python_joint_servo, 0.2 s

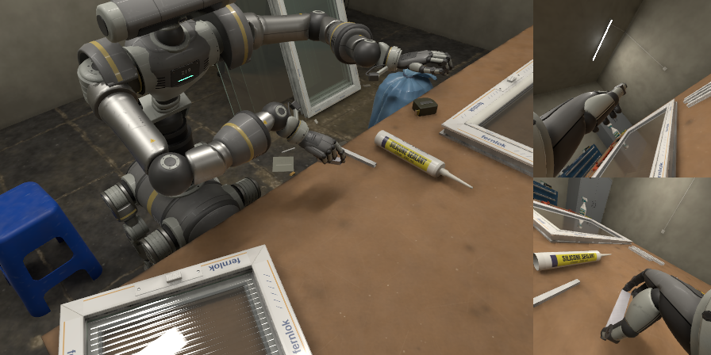R joints 100 8 -90 105 26 -67 93, 595 202 893, 8 38 -92, 93 30 20, 43, tips 14 1 105, 13 73 105, 5 38 53, -8 35 47, -18 35 42. L joints 39 79 -10 113 3 -52 77, 698 490 1048, 67 32 -67, -61 -28 -74, 0, tips 54 -80 67, 19 -67 88, 4 -71 93, -11 -66 89, -27 -58 77. Torso joints 154. Camera 1191 -485 1621, -60 46 -66, 65 76 -6
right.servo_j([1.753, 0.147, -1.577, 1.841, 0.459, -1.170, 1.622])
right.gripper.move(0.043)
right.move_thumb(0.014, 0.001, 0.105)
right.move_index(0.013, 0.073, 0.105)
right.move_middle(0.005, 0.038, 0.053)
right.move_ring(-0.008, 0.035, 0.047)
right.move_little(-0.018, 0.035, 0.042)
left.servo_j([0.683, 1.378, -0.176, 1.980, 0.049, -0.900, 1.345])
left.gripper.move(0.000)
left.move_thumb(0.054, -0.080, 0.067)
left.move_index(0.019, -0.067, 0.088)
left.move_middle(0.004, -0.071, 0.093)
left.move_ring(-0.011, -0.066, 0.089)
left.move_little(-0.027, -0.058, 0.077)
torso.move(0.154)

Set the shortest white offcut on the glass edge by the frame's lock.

right.servo_j([1.756, 0.296, -1.618, 1.970, 0.338, -1.075, 1.569])
right.gripper.move(0.028)
right.move_thumb(0.015, 0.022, 0.104)
right.move_index(0.014, 0.054, 0.104)
right.move_ring(-0.008, 0.034, 0.048)
left.servo_j([0.686, 1.374, -0.178, 1.979, 0.049, -0.901, 1.342])
left.move_thumb(0.053, -0.081, 0.067)
left.move_index(0.019, -0.068, 0.089)
